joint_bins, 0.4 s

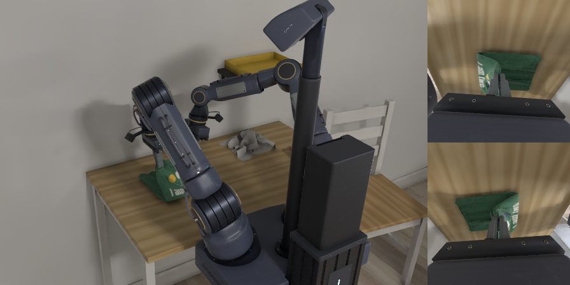R joints -9 51 27 78 -28 64 -49, 508 37 126, -5 24 -97, -100 -4 5, 3. L joints -3 34 5 88 -17 62 -73, 506 165 126, -4 -14 -99, 100 3 -4, 3. Torso joints 436. Base. Camera -840 767 985, 75 -46 -47, -52 -86 2

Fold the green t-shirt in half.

128 156 125 86 129 146 111 0 132 158 128 90 129 144 120 0 128 128 128 128
